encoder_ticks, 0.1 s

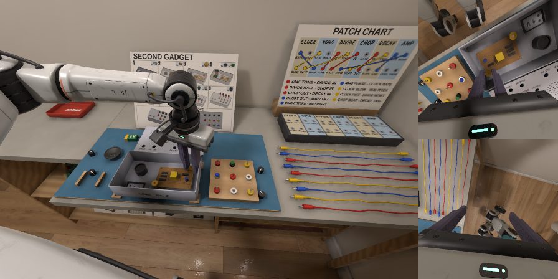R joints 164 79 -128 117 -62 115 -70, 300 -386 254, 0 0 -100, -94 -33 0, 128. L joints 96 43 -99 112 -87 84 63, 415 167 45, 0 0 -100, 10 100 0, 22. Torso joints 305. Base. Camera 148 24 457, 68 21 -70, 30 -95 0
3908,2949,593,3377,1337,3359,1256,128,3143,2538,925,3327,1054,3006,2767,22,305,0,0,2048

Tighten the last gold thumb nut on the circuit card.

3908,2949,593,3377,1338,3359,1256,128,3140,2538,928,3327,1051,3007,3058,22,305,0,0,2048
